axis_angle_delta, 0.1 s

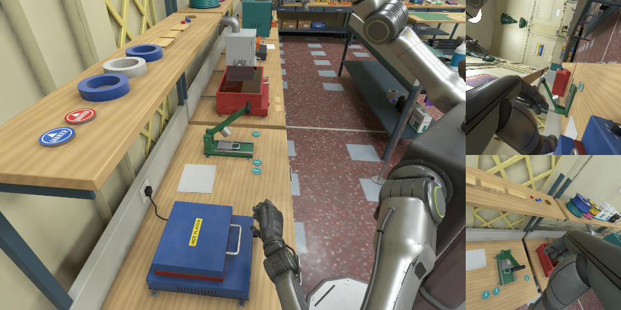R 709 12 810, 0 0 -100, 100 0 0, 114, tips 18 -13 147, 25 124 148, 5 125 149, -15 125 145, -33 123 122. L 410 407 209, 80 -3 -60, -35 79 -50, 50, tips 18 -22 148, 28 -90 149, 7 -89 149, -12 -48 79, -26 -47 71. Camera -15 853 969, 62 -49 -61, -62 -78 0

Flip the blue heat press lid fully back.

right position: 0.1 -0.1 -0.1
left position: -1.5 2.9 -1.7; rotation: -0.69 -0.11 0.72 22.4; gripper: 5.0; thumb: 0.0 0.0 0.0; index: 0.0 0.0 0.0; middle: 0.0 0.0 0.0; ring: 0.0 0.0 0.0; little: 0.0 0.0 0.0
